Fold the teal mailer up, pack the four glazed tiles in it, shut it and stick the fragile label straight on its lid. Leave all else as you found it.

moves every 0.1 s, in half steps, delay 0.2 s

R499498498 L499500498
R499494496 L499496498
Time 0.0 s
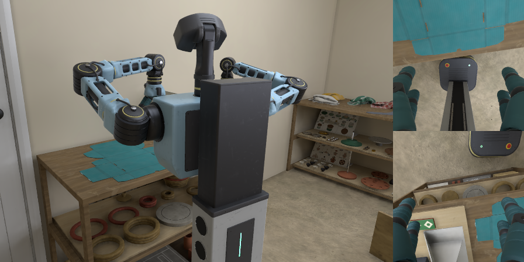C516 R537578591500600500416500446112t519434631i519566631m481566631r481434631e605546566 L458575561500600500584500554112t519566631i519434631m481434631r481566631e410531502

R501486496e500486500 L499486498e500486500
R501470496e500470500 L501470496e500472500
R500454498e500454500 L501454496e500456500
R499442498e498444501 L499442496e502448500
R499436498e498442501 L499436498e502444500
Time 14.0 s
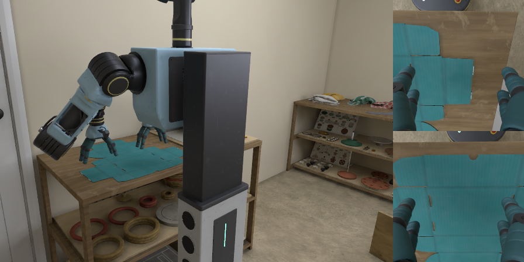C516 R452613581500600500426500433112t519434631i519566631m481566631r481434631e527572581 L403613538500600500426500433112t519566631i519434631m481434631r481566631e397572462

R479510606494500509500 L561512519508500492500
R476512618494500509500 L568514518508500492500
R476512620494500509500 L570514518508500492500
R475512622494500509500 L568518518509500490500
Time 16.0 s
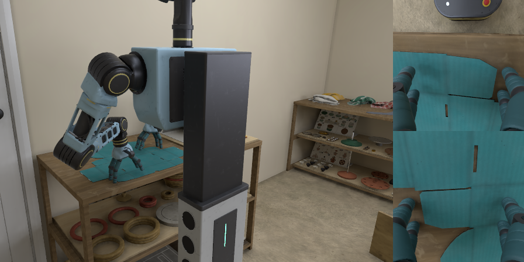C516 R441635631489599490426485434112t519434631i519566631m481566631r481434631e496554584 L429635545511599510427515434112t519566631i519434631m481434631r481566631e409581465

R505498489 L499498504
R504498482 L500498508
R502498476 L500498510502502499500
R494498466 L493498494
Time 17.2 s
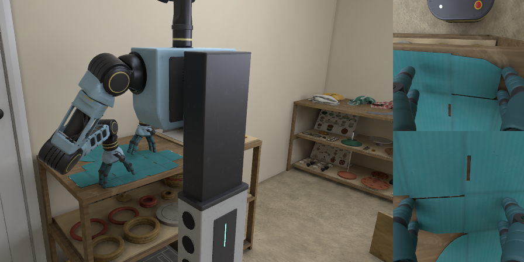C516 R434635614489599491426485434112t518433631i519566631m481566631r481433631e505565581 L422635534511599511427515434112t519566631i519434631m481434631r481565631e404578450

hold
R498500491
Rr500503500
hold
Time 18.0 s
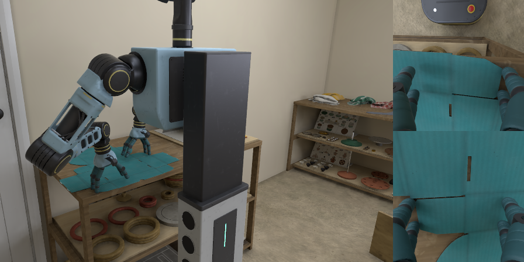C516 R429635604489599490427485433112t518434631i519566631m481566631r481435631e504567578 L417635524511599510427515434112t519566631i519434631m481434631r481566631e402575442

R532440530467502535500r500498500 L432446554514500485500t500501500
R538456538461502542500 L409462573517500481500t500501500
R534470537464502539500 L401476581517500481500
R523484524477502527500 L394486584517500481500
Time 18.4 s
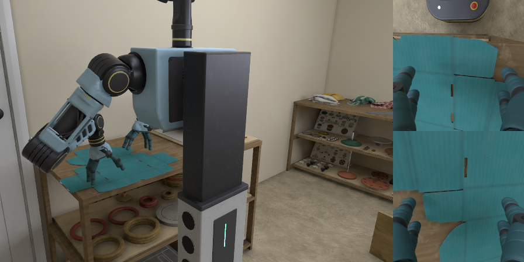C516 R431626606480596482428473436112t519434631i519566631m481566631r481435631e510567581 L411627528515598514428521434112t519566631i519434631m481434631r481566631e399573444

R512492511 L394488582519502482500
L394490582519502482500
L397490580518500484500
L412492570516500485500
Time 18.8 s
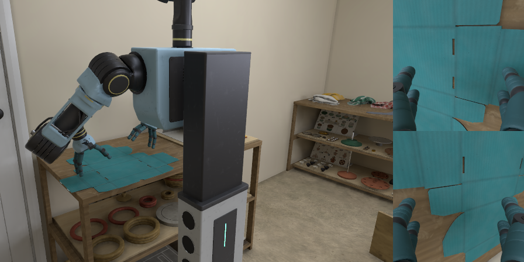C516 R435622611463587467435450443112t519434631i519566631m481566631r481434631e517568583 L393623543527593523431536437112t519566631i519434631m481434631r481566631e395571456

L429494555513500489500
L460496532
L482498514504498499500
hold
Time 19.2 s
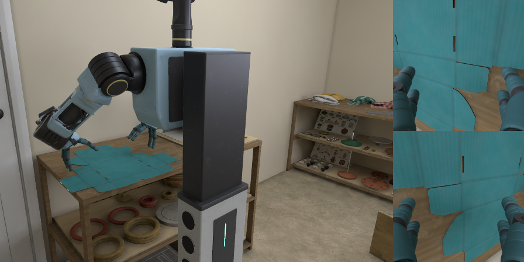C516 R435622611462587467435450443112t519434631i519566631m481566631r481434631e517568583 L377622556537587531435549442112t519566631i519434631m481434631r481566631e394566472

hold
hold
hold
hold
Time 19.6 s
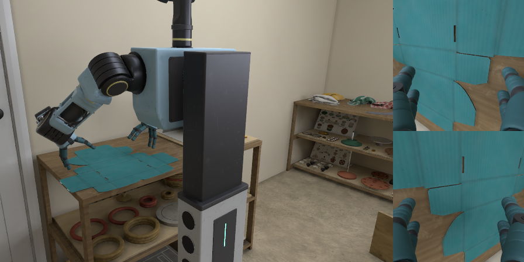C516 R435622611462587467435450443112t519434631i519566631m481566631r481434631e517568583 L375622558538586533435550442112t519566631i519434631m481434631r481566631e394565475

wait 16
R502502499t500506500i500494500m500494500r500506500 L501500496t500494500i500506500m500506500r500494500
R502504499t500512500i500488500m500488500r500512500 L501504496t500488500i500512500m500512500r500488500
R502508499t500511500i500488500m500488500r500512500 L499508496t500488500i500512500m500512500r500488500
R504512501t500511500i500489500m500489500r500511500 L499512496t500489500i500511500m500511500r500489500
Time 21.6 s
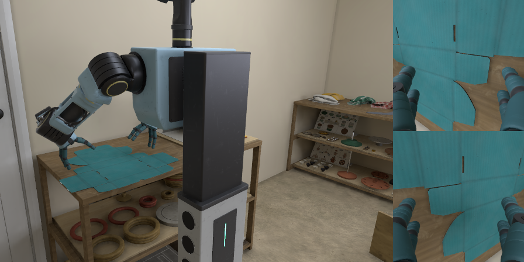C516 R435622611462587467435450443112t519435631i519565631m481565631r481435631e517568583 L375622558538587533435550442112t519565631i519435631m481435631r481565631e394565474

R504514501t500511500i500489500m500489500r500511500 L499512494t500489500i500511500m500511500r500489500
R504514501t500511497i500489497m500489497r500511497 L499514494t500489496i500511497m500511497r500489497
R504512499t500510491i500489493m500489493r500511492 L499512494t500489491i500511493m500511493r500489493
R504512499t500514484i500487486m500487486r500514486 L499514496t500484483i500513486m500513486r500487486
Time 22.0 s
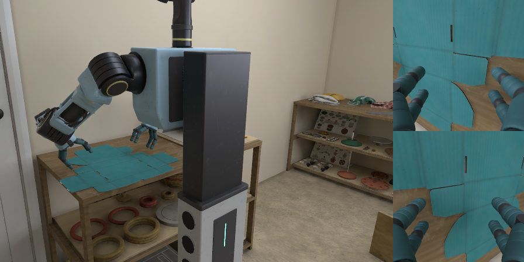C516 R435624611462587467435450443085t519450632i519551631m481551631r481449631e516568582 L374624558538587533435550442085t519550631i519449631m481449631r481551631e394565475

R502514499t500515483i500484483m500484483r500516483 L499514496t500485484i500516483m500516483r500484483
R502514499t500507496i500492497m500492497r500507498 L499514496t500494496i500508497m500508497r500492497
R502514499t500507498i500485494m500485494r500515494 L499512496t500493498i500515494m500515494r500484494
R504512499t500501499i500498498m500498498r500501498 L501512496t500499499i500502498m500502498r500498498
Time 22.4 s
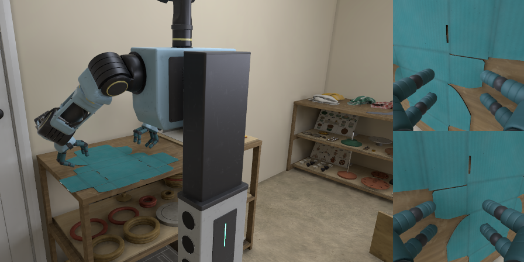C516 R435626611462587467435450443057t519465620i519538623m481538623r481463623e516569582 L374626557538587533435550442056t519534620i519462623m481462623r481538623e394565475

R502514499t500509494i500487493m500487493r500513493 L501512496t500491494i500513493m500513493r500487493
R502514499t500500496i500502495m500502495r500498495 L501514496t500501496i500498495m500498495r500502495
R502514499t500503498i500496497m500496497r500505497 L501514496t500497498i500504497m500504497r500496497
R502512500t500508494i500487490m500487490r500513490 L500514498t500492494i500513490m500513490r500487490
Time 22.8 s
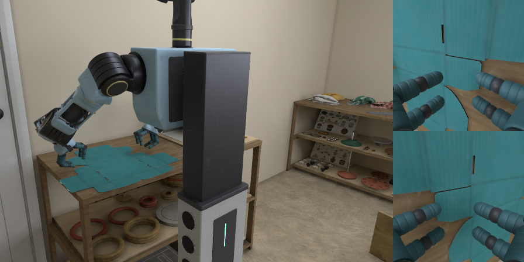C516 R436629611462587467435450443036t519473614i519525615m481525615r481474615e515569582 L374629557538587533435550442035t519526614i519475615m481475615r481525615e395566476

R502514499t500498500i500504499m500504499r500496499 L502514499t500502500i500496499m500496499r500504499
R502514499 L500514498
R502514499 L502512499
R502512499 L503512497
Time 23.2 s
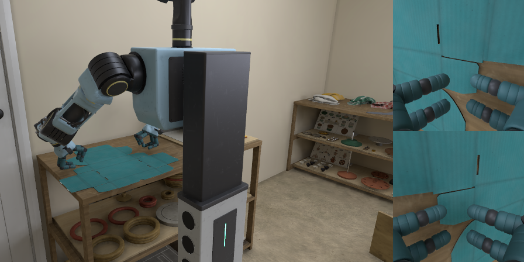C516 R436632612462587467435450443021t519480609i519517609m481517609r481483609e514569581 L373632556538587533435550442021t519520609i519483609m481483609r481517609e395566477

R500510498 L502510499t500501501
R500508498 L502510499
R500514498 L502514499
R501520496 L504520499
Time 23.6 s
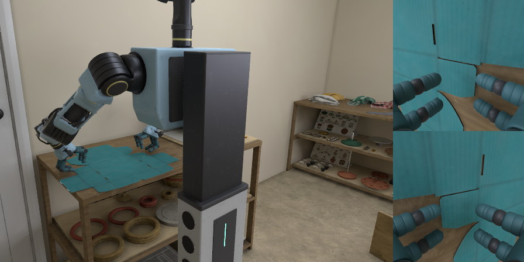C516 R436634612462587467435450443038t519473612i519527612m481527612r481473612e513569581 L374634556538587533435550442038t519527612i519473612m481473612r481527612e396566478

R499520494 L506520499
R496512493 L507512504
R492504490 L511504507
R492500490 L511500507
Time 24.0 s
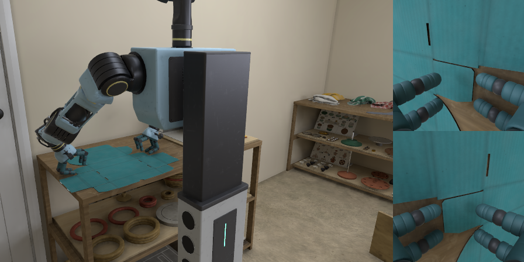C516 R435638611462587467435450443038t519473612i519527612m481527612r481473612e512569580 L374638557538587533435550442038t519527612i519473612m481473612r481527612e397566480

R492500490t500499500 L511500507
R494498490 L511500505t500501500
R494494492 L509494504
R496486493 L510486502
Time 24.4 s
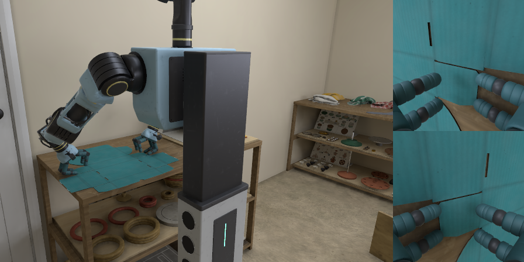C516 R434638610463587467435450443038t519473612i519527612m481527612r481473612e511569580 L375638558538587533435550442038t519527612i519473612m481473612r481527612e398566481

R494476492 L509476504
R493464488 L513464507
R487456485 L518454510
R480450479 L525450516
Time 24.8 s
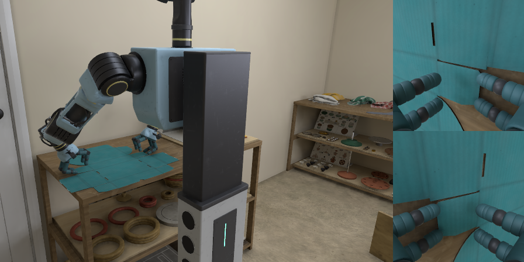C516 R434636610463587467435451443039t519472612i519527612m481527612r481472612e511569580 L375636558537587532435549442039t519528612i519473612m481473612r481528612e397566480

R472448471 L531448524t500499499
R463450465 L540450532
R455458456 L548458540
R449466453 L553466545
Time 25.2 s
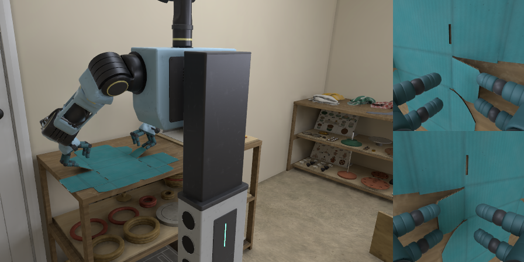C516 R432628608463587468435451442039t519472612i519527612m481527612r481472612e513569581 L378628560536587532435549442039t519528612i519473612m481473612r481528612e396566477

R446480450498500501500r500499501 L556480548r500501501
R446494450 L557494546502500499500
R451508454t500498502r500498502 L551508543t500502502r500502502
R460520462 L543520535t500503502
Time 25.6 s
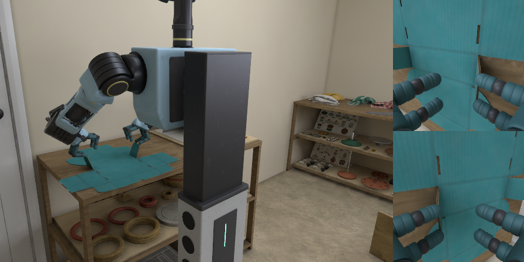C516 R424621601463587468435451442037t519474611i519527612m481527612r481474611e510569580 L385621567537587532435549442037t519526610i519473612m481473612r481526610e397566480

R472530471t500496503r500496503 L531530526t500504503r500504503
R480538481t500495503r500495503 L523538518t500506503r500505503
R485542484t500493503r500493503 L518540512r500507504
R487540487t500492504r500492504 L515536514
